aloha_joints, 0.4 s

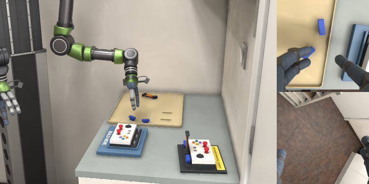R joints 0 -35 130 0 -99 0, 309 -221 1003, 58 0 -82, 82 0 58, 126, tips 0 -75 146, 12 74 147, -12 74 147. L joints 45 -17 103 48 -82 82, 358 356 924, 18 -1 -98, 70 -70 13, 41, tips 0 30 145, 12 -28 147, -12 -29 147. Torso joints 823. Base. Camera 1600 -653 1534, -73 61 -32, 64 77 0
[0.783, -0.298, 1.798, 0.842, -1.429, 1.437, 0.33, 0.000, 0.030, 0.145, 0.012, -0.028, 0.147, -0.012, -0.029, 0.147, -0.002, -0.618, 2.266, -0.002, -1.729, 0.006, 1.00, 0.000, -0.075, 0.146, 0.012, 0.074, 0.147, -0.012, 0.074, 0.147, 0.823, 0.000, 0.000, 0.000]

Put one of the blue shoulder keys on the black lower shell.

[0.843, -0.269, 1.722, 0.758, -1.266, 1.923, 0.33, 0.000, 0.031, 0.146, 0.012, -0.028, 0.147, -0.012, -0.029, 0.147, -0.002, -0.618, 2.266, -0.002, -1.729, 0.006, 1.00, 0.000, -0.075, 0.146, 0.012, 0.074, 0.147, -0.012, 0.074, 0.147, 0.823, 0.000, 0.000, 0.000]
